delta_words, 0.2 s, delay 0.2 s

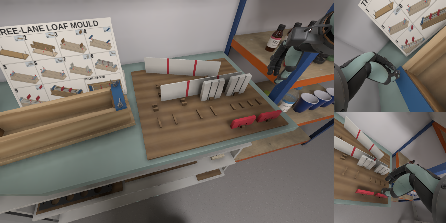R 262 218 302, 0 100 0, 18 0 98, 21, tips 13 22 105, 20 56 105, 6 56 105. L -600 353 286, 0 100 -1, 37 -1 -93, 5, tips 20 -29 104, 19 -54 106, 4 -38 101. Base. Head 0 40. Camera 469, 0 76 65, 100 0 0

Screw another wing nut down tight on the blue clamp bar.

R right 0t500499500i500500500m500500500 L down 1 away 3 cw 33 close 5t495485494i499512496m500499500 B500500500 E500500
